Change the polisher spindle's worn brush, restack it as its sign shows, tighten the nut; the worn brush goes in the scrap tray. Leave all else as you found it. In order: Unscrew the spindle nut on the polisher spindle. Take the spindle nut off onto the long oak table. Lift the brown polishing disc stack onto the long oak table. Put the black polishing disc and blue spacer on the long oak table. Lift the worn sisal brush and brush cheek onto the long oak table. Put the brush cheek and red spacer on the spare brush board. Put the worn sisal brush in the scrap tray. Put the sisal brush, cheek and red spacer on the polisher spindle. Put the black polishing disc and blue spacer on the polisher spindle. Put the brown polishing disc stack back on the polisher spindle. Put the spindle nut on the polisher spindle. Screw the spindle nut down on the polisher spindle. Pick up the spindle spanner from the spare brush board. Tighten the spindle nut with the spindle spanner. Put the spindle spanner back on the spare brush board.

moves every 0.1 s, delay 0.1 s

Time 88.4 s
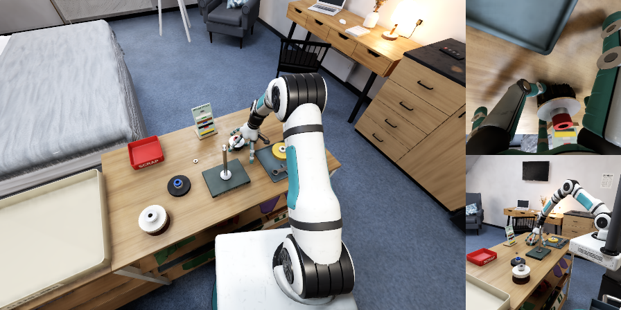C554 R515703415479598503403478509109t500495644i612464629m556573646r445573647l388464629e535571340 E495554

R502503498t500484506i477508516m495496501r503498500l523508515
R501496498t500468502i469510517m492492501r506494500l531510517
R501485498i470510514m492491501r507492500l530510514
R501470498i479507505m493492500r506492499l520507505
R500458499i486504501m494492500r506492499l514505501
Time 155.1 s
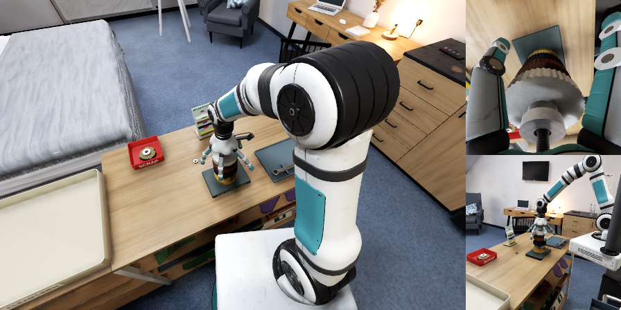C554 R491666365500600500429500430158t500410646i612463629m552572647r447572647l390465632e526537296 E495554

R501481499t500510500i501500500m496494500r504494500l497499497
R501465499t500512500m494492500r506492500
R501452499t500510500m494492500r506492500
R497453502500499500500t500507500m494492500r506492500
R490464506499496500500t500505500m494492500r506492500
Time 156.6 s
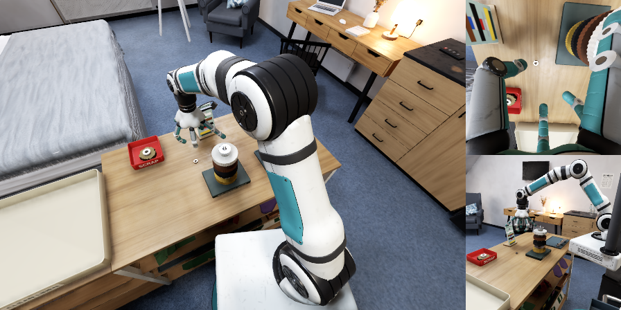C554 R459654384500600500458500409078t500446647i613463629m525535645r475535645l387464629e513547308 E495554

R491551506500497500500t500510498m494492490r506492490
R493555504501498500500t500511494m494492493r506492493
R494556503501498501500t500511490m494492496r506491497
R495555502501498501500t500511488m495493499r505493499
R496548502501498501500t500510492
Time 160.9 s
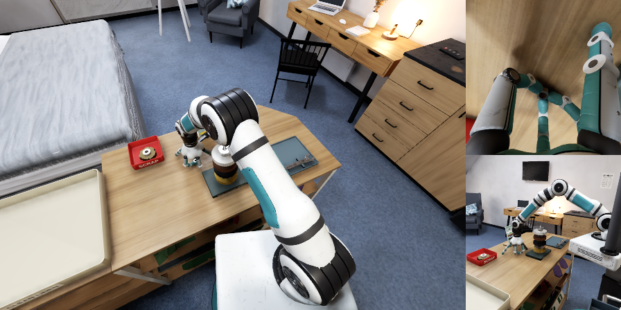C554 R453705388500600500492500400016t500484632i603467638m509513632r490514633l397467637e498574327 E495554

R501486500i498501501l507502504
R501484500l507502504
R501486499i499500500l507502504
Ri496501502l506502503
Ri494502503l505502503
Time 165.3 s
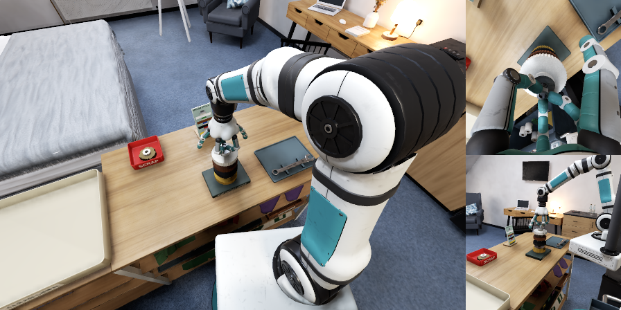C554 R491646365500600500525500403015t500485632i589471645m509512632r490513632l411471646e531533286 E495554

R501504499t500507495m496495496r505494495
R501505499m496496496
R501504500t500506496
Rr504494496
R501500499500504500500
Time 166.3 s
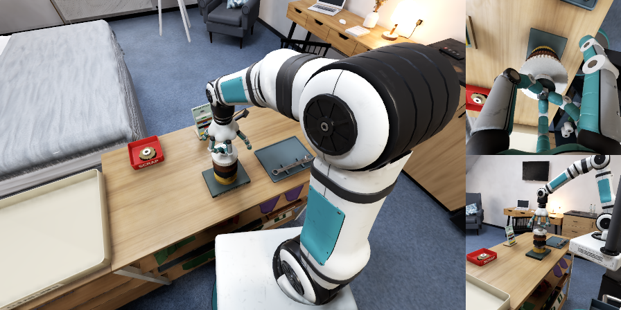C554 R491648365500600500455500410015t500485632i589471645m509513632r490513632l411472646e531533287 E495554

R501500500500553500500
R502500500500553500500
R502500500500554500500
R502500500500554500500
R502500500500554500500
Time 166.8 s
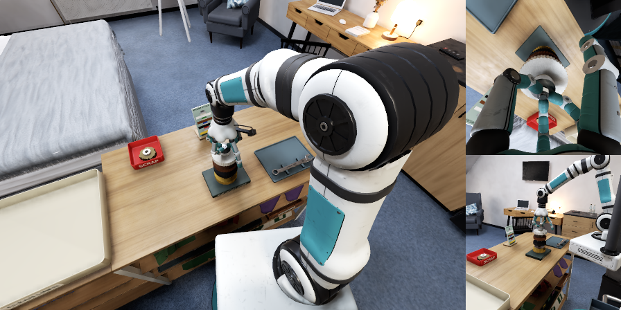C554 R491648365500600500402500478015t500485632i589471645m509513632r490514632l411472646e531533287 E495554

R502500499500554500500
R502500499500553500500m494494495
R502500499500553500500
R502500499500554500500
R502500499500554500500
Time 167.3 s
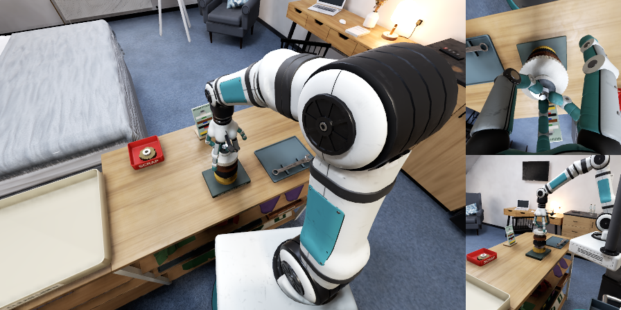C554 R491648365501600500436500577015t500485632i589471645m509513632r491514632l411472646e531533287 E495554

R502500499500554500500
R502500499500554500500
R503500499500554501500
R503500499500553501500
R502500499500553500500
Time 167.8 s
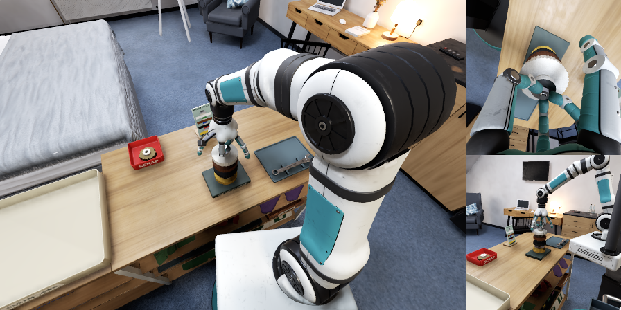C554 R491648365500600500520500598015t500485632i589471645m510513632r491513632l411472646e531533287 E495554

R502500499500554500500
R502500499500554500500
R502500498500554500500
R502500498500554500500
R502500498500553500500
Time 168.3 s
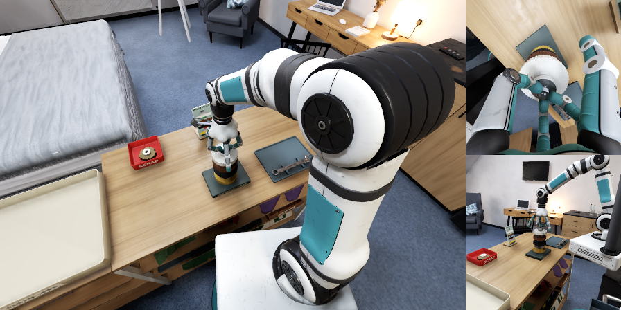C554 R491648365500600500593500537015t500485632i589471645m509513632r491513632l411472646e531533287 E495554

R502500499500553500500
R501500499500554500500
R501500499500554500500
R501500499501553500500
R501500499501540500500
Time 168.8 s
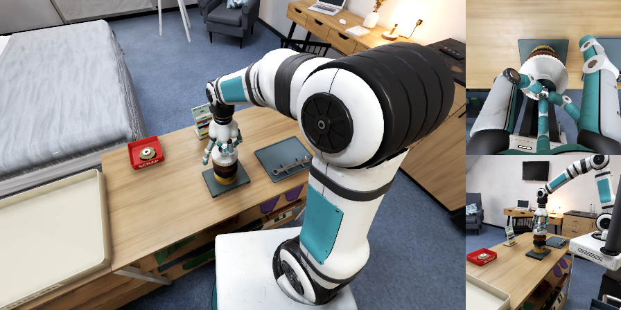C554 R491648365500600499582500443015t500484632i589471645m509512632r490513632l411472646e531533288 E495554

R501499499500519500500
hold
hold
Rt500504498m497497498r503495497
R501500499500498500500t500501499m499499499r501499499
Rt500499500m500501500r500501500
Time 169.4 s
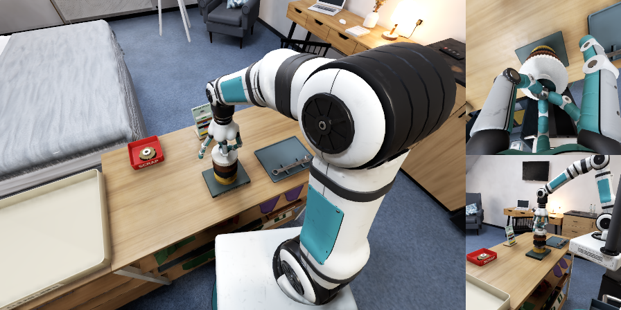C554 R491648365500600500564500424015t500484632i589471645m509512632r490513633l411472646e531533287 E495554

R501500499500495500500
R501500499500478500500t500499500m500501500r500501500
R501499499500459501500m501501500r499501500
R501499499500449501500t500497500m502503500r498503500
R502499499500447500500t500496499
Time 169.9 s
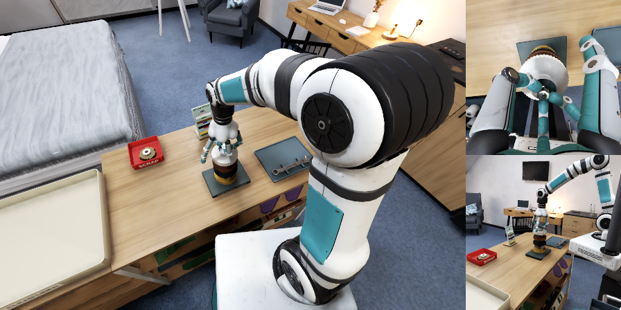C554 R491648365500600499586500448019t500482633i589471645m510514633r490515633l411472646e531533287 E495554

R501499499501447500500
R501498499500448500500t500499500i507498497m501501500r499500500l493498496
R501498499500448500500i513496492l487495492
R501499499500447501500i513496492l485495491
R501499499500447501500i513496491l485495490
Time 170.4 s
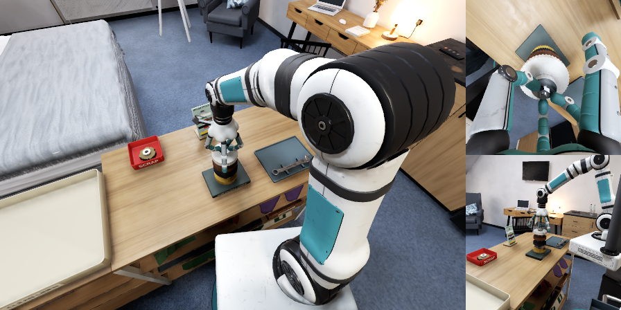C554 R491648365501600500591500541026t500479632i595469642m512517632r487517633l405470642e531533287 E495554

R502499499500448500500i510497493l489496491
R501499500500448500500i508497493l493497493
R501499499500448500500i506498495
R501499499500448500500l498499498
R501499499500447500500l498500498
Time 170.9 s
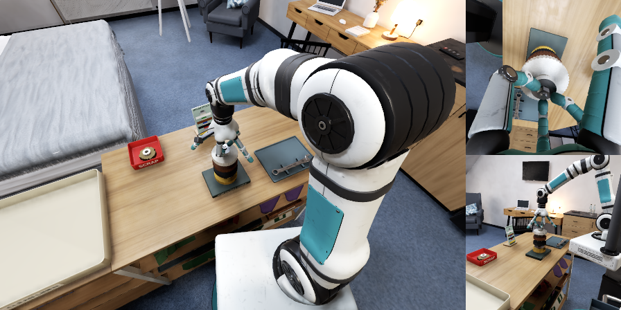C554 R491648365500600500517500599026t500479633i611464631m512517632r487517633l392465633e531533287 E495554

R501499499500447500500
R501499499500448500500
R501499499500448500500
R502499499500447500500
R502499499500447500500
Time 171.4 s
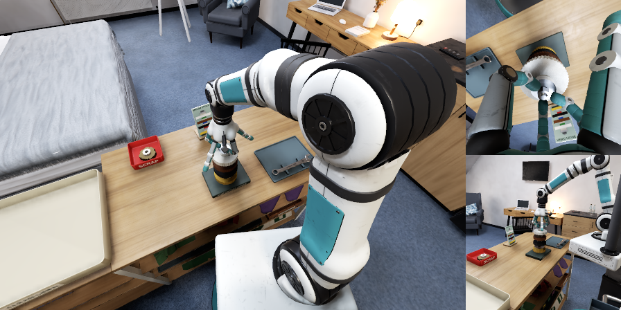C554 R491648365500600500428500570026t500479633i613463629m512517632r487517633l394466635e531533287 E495554

R501499499500448500500
R501499499500448500500
R501498499500448500500
R501498499500448500500
R501499499500447500500
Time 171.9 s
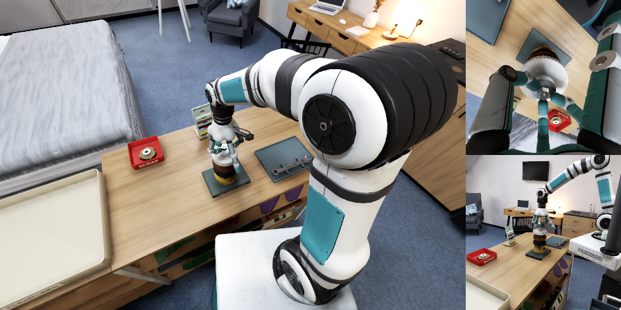C554 R491648365500600500402500480026t500479633i613463629m512517632r487517633l394466636e531533287 E495554

R501499499500447500500
R502499499500448501500
R502499499500448501500
R501499499500447500500
R501499499500447500500
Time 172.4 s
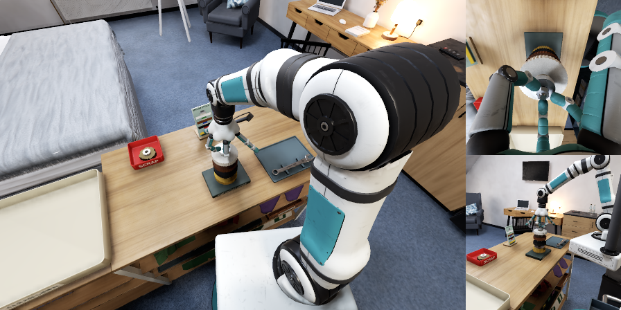C554 R491648365499600500461500408026t500479633i613463629m512517632r487517633l394466636e531533287 E495554

R501499499500453500500
R501499499500472500500
R501499499500490500500
hold
hold
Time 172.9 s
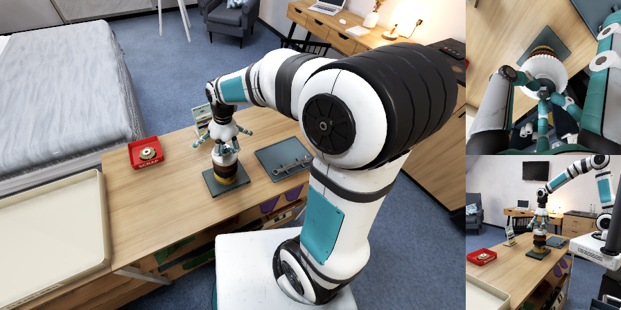C554 R491648365500600500525500403026t500479633i613463629m512517632r487517633l394466636e531533287 E495554

Rt500502500m499498500r502498500l493497494
R501499499501501500500t500505500m497496500r504496500
R501499499501502500500t500505500
R501499499500505501500t500505500m497496500r503496500
R501499499500522501500t500499500m497496500r503495500
R502499499500541500500t500502498m499498499r501498498
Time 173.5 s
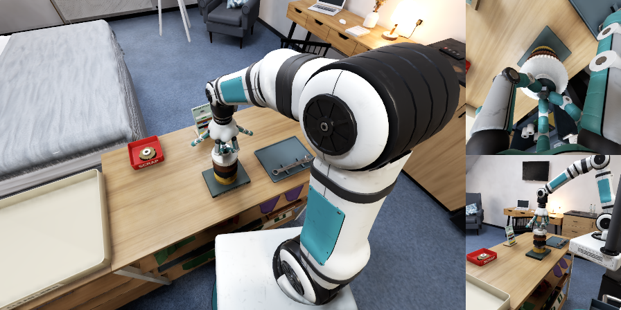C554 R491648365500600500521500402017t500483633i613463629m509513633r490514633l389464631e531533287 E495554

R501499499500551500500t500506495i497501502m498497496r503496495l501501501
R501500500500553500500t500509493i494502505m496495494r504494493l504502504
R501499500500553500500t500508495i494502505r503492494l507502506
R501499500500552500500i494502505m496496496l507502505
R501499500500552500500i494502505r503491494l506502505
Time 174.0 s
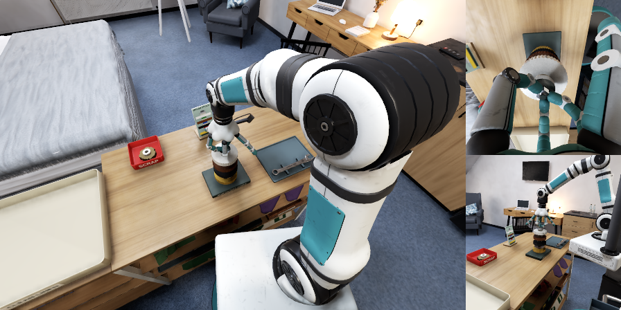C554 R491648365500600500438500421015t500484632i608465633m509512632r492514633l393465634e531533287 E495554

R501499500500553500500i494502505
R501499500500553500500i494502504l505502504
R502499500500552500500i494502504l503501502
R502499500500552500500
R502499500500553500500i495502503r502490493
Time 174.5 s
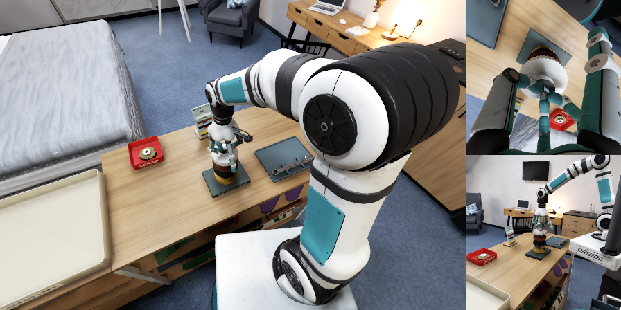C554 R491648365500600500400500506015t500484632i599468640m509512632r492514633l401468640e531533287 E495554

R502499500500553500500
R502499500500552500500
R502499500500552500500i497501502
R503499500500553500500
R503499500500553501500
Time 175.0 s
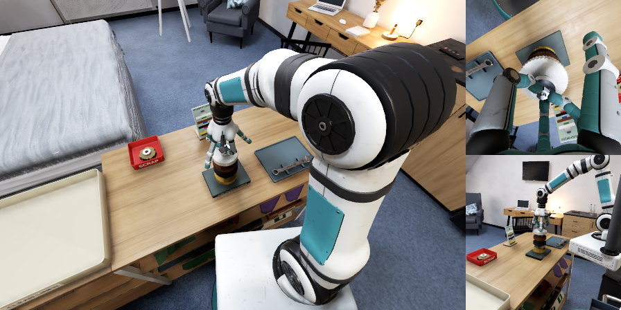C554 R491648365501600500449500586015t500484632i594470643m509512632r492514633l404469643e531533287 E495554

R503499499500552501500
R503499499500552500500i500499499m495496496r502489493
R503499499500553500500
R503499499500553500500
R503499498500553500500i497501501r502489493
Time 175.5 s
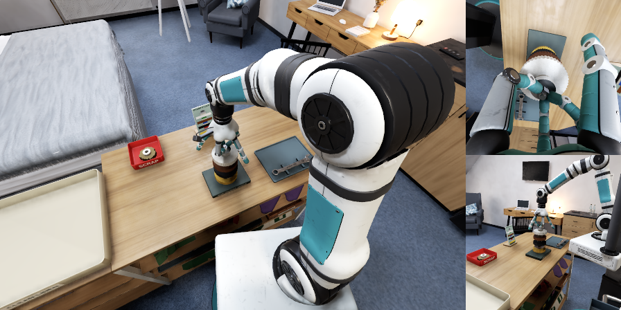C554 R491648365500600500542500591015t500484632i592470644m509512632r492514633l404469643e531533287 E495554

R503499498500552500500
R503499498500552500500
R502499498500553500500
R502499498500553500500
R502499498500552499500
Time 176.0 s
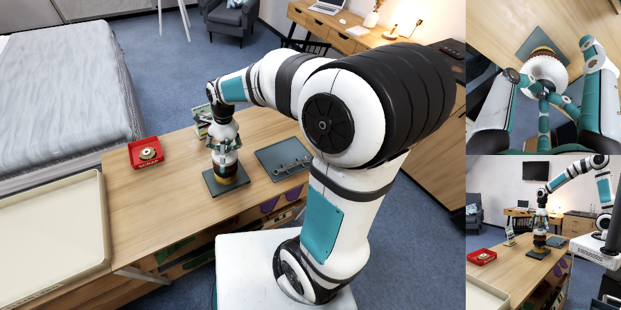C554 R491648365500600499599501516015t500484632i589471645m508512632r491514633l404469643e531533287 E495554

R502499498500552499500
R501499498500553500500
R501499498500548500500
R501499498500529500500t500507495m497497497r502489492
hold
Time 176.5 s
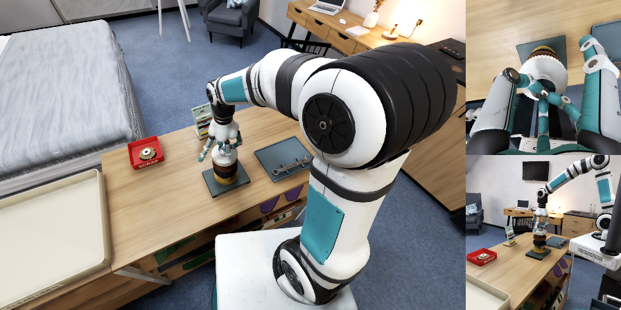C554 R491648365499600500571500430015t500484633i589471645m508512632r491513633l404469643e531533287 E495554

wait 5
Rt500505497m499498499r502492495l497499498
R500499498500499500500t500501499m500499500r501498499l499500499
R500499498500498500500t500499500m500501500r500501500l499500500
R500499498500494500500r499501500
R501499499500477500500t500499500m500501499l499499499
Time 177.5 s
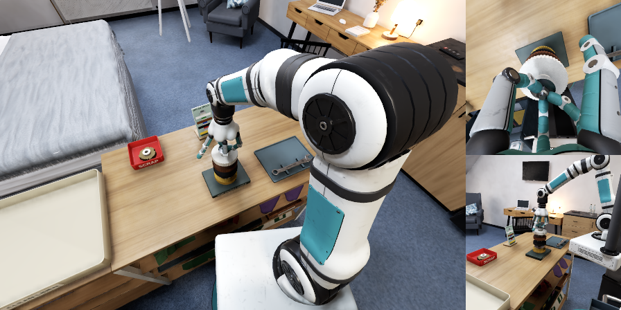C554 R491648365500600500565500424016t500483633i589471645m508513632r491514633l405469644e531533287 E495554

R501499499500458500500t500499500r499501500
R501499499500449500500t500497500i503499499m503503500r498503500l498499499
R501499499500447500500t500496500m503503500r498503500l499500500
R501499499500447500500t500498500m504503500l499500499
R502499499500448500500i505498497m502501500l496499497
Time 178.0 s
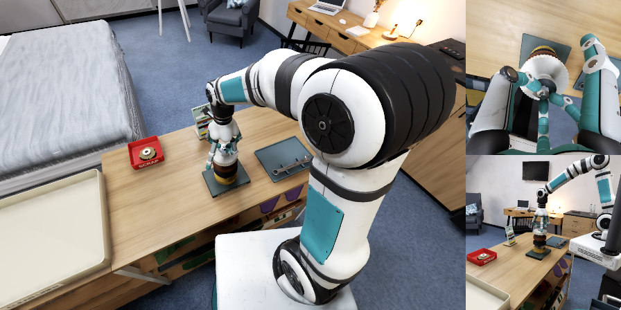C554 R491648365500600500599500485024t500479633i592470644m510516632r488516633l403468642e531533287 E495554

R502499499500448500500i512496492l490497493
R501499499500448501500i513496492l491497493
R501499499500447501500i512496491l488496490
R501499499500447500500i510497492l492497494
R501499499500448500500i507498494m500500501
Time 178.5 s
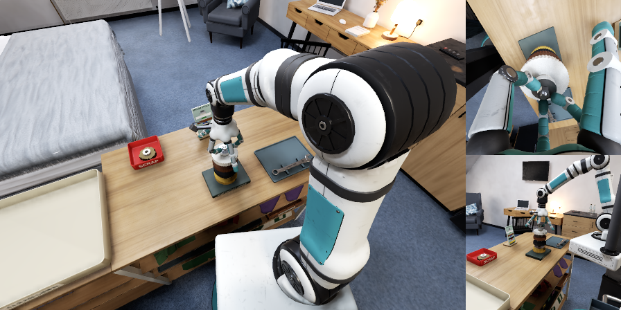C554 R491648365500600500568500573026t500479633i605466636m512517632r488517633l398467638e531533287 E495554

R501499499500448500500
R502499499500447500500r500500499l494498495
R501499499500447500500i501500499
R501499499500448500500
R501499499500448500500
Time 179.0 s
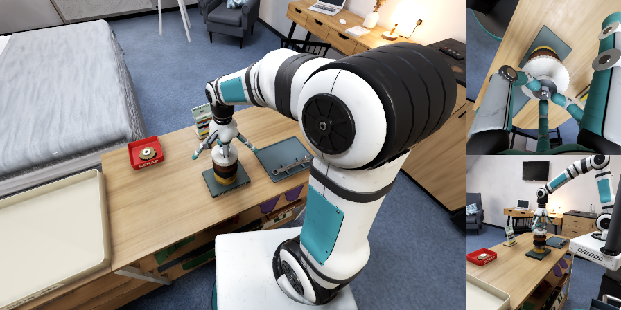C554 R491648365500600500478500598026t500479633i612464630m512517633r488517633l389463630e531533287 E495554

R501499499500448500500l498500498
R501499499500447500500
R501499499500447500500
R502499499500448500500l497499497
R502499499500448500500
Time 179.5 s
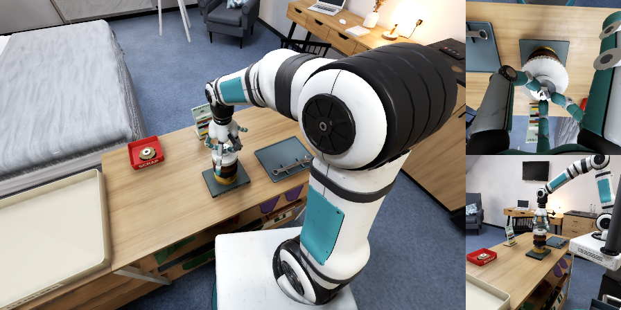C554 R491648365500600500407500537026t500479633i612464629m512517633r488517632l389464631e531533287 E495554

R501499499500448500500
R501499499500447500500
R501499499500447500500
R501499499500448500500
R501499499500448501500
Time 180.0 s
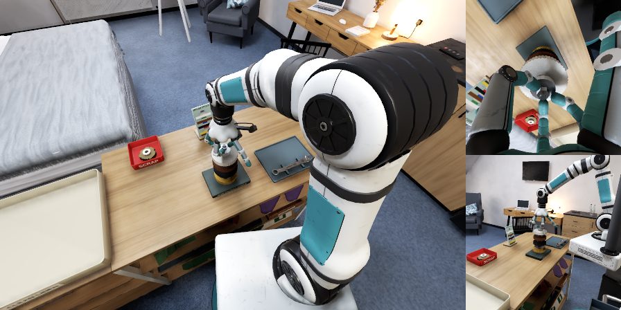C554 R491648365500600500417500444026t500479633i612464629m512517633r488517632l388464630e531533287 E495554

R501499499500448501500
R502499499500448500500
R502499499500447500500
R501499499500452500500
R501499500500471500500
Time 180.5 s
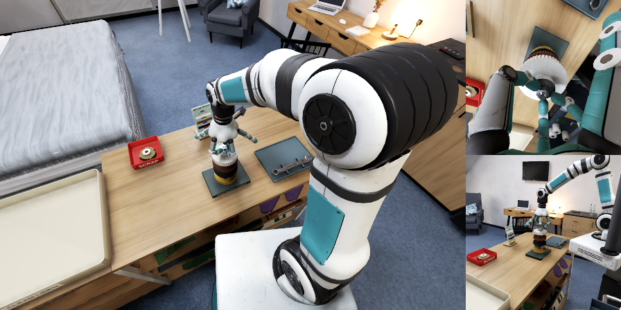C554 R491648365500600500499500400026t500479633i612464629m512517633r488517632l388464630e531533287 E495554

hold
hold
Rt500501500m500499500l499500499
Rt500504500m498496500r502497501
R501499499501501500500t500505500m497495500r503496501
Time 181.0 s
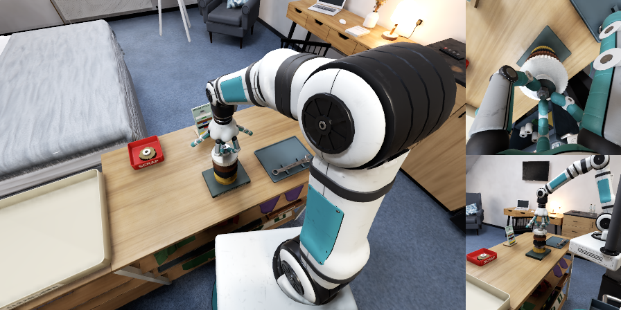C554 R491648365500600500524500403025t500479633i612464629m512517633r488517632l389464631e531533287 E495554

Rt500505500m497496500r503496500l498499498
R501499498500505501500t500505499m496495499
R501499499500523501500t500501498m498498498r501498498l498499498
R501500499500542500500t500504496i497501503m497497496r503496496l501500500
R501500499500551500500t500507494i494502505m495495494r504494495l504501504
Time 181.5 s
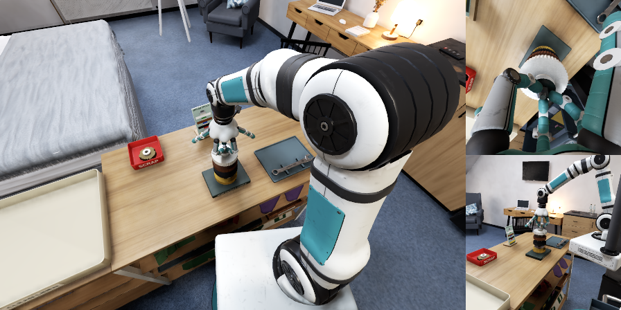C554 R491648365499600500501500400017t500484633i612464629m510513634r490514633l388464630e531533287 E495554

R501499499500552500500t500508494i494502505m494494494r505493495l507502506
R501498499500552500500i494502505l507502505
R501498499500552500500t500507495i494502505m495494495l506502505
R501498500500553500500i494502504l506502504
R501499500500553500500i494502504l506502504
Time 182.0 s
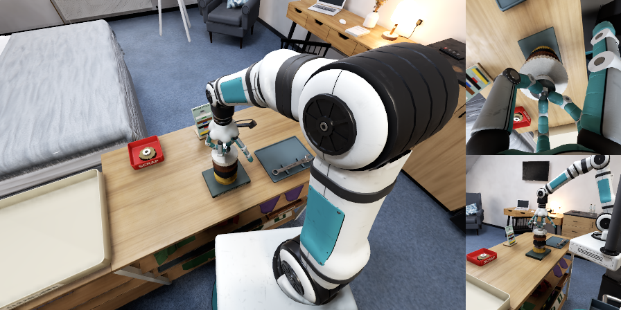C554 R491648365500600500419500442016t500485632i604466637m510513632r490513633l397466638e531533287 E495554

R502499500500553500500i493502504l504501503
R502499499500552500500i493502504r504494496l505502503
R502499499500552500500i493502504m494494495l503501502
R502499500500553500500i494502503l501500500
R502499500500553500500i495502503l501500500
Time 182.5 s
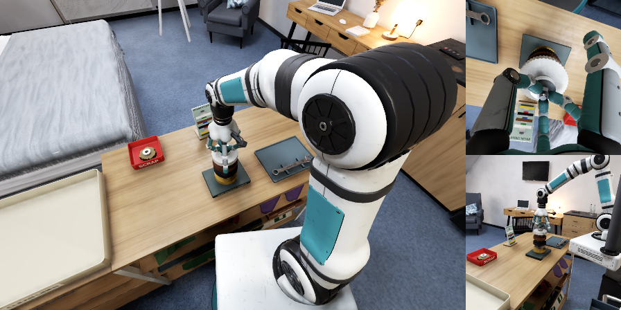C554 R491648365500600500406500534016t500485632i594470643m510513633r490513633l404469643e531533287 E495554

R502499499500552500500
R502499499500552500500l503501502
R502499499500553500500l504502502
R502499499500553500500
R502499499500553500500
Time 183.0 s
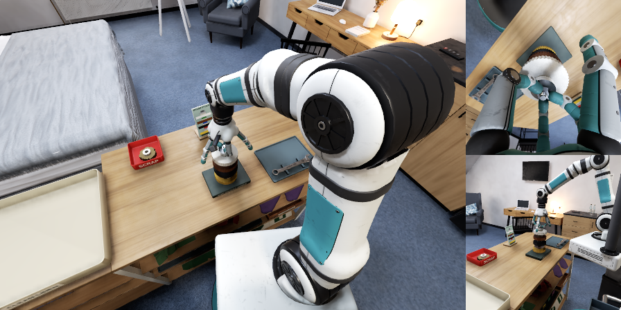C554 R491648365501600500476500597016t500485632i590471645m510513633r491513633l408470644e531533287 E495554

R502499499500552500500l502501501
R502498499500552500500
R502498499500553500500
R502499499501553500500
R502499499501553500500
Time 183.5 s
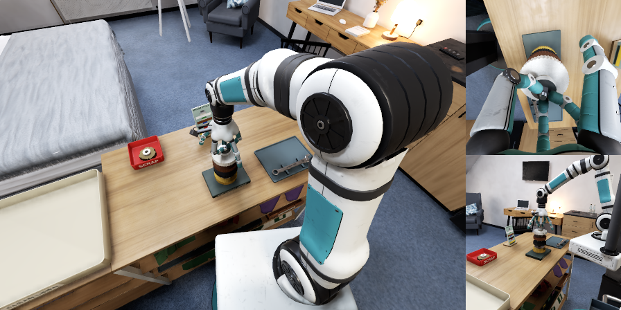C554 R491648365500600499566500575016t500485632i590471645m510512633r491513633l410471645e531534288 E495554

R502499499500552500500
R502499499500552500500
R502499498500553500500
R502499498500553500500
R502499499500552500500
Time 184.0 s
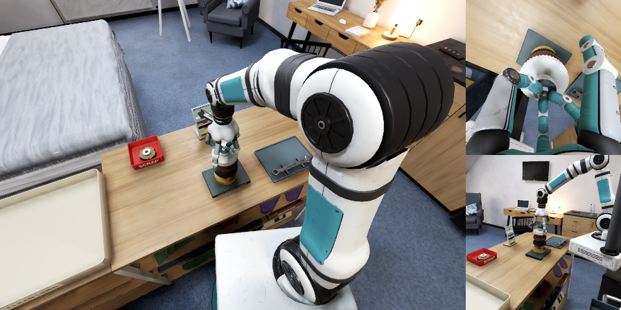C554 R491649365500600499599500487016t500484632i590471645m510512633r490513633l411471645e531533287 E495554

R502499499501552500500
R501499498501548500500m494495495r505495495
R501499499500529500500
R501499499500510500500
hold
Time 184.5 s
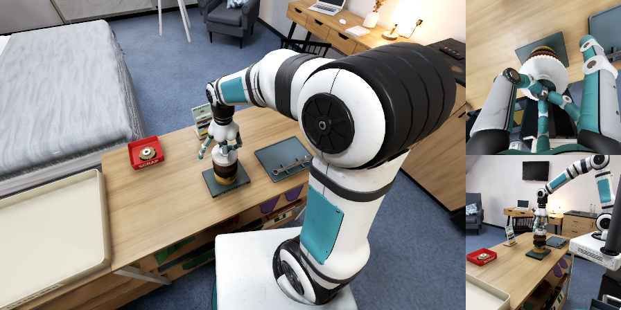C554 R491649365500600500565500424016t500485632i590471645m510512632r490513633l411471645e531533287 E495554

hold
Rt500505497m496496497r504497497
R501498499500499500500t500501499m499499499r501499499
R501498499500498500500t500499500m500501500r499500500
R501499499500495500500
R501499499500478500500t500499500m500501500r500501500
